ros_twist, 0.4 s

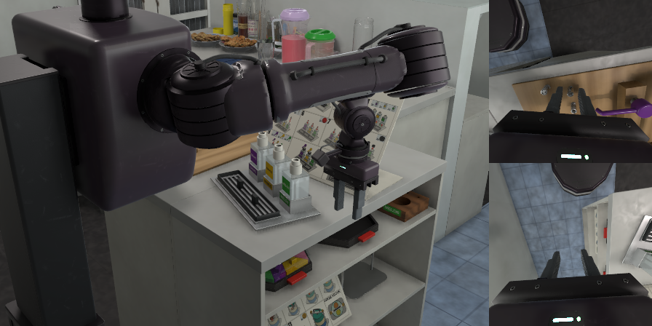R 490 -155 159, 0 0 -100, 4 100 0, 40. L 426 578 37, 0 0 -100, 25 97 0, 30. Base. Camera -379 -820 783, 59 68 -43, 75 -66 -1

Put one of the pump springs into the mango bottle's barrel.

right_twist: {linear: {x: 0.000, y: 0.000, z: 0.000}, angular: {x: 0.00, y: 0.00, z: 0.00}}
right_gripper: {position: 0.040}
left_twist: {linear: {x: 0.000, y: 0.001, z: -0.002}, angular: {x: 0.00, y: 0.00, z: 0.00}}
left_gripper: {position: 0.000}
cmd_vel: {linear: {x: 0.000, y: 0.000}, angular: {z: 0.000}}
